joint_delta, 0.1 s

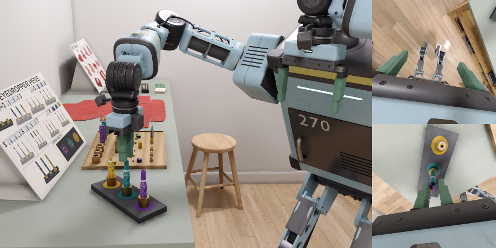R joints -29 134 45 91 112 -71 98, 552 -344 134, 0 -1 -100, -91 -42 0, 21. L joints 148 21 -82 108 -58 98 -89, 364 42 326, 0 0 -100, 0 -100 0, 110. Torso joints 383. Base. Camera 1083 393 526, -68 -66 -32, -71 71 2

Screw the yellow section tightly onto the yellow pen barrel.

R542453491538489474464500 L500499500500500500501500 B500500500
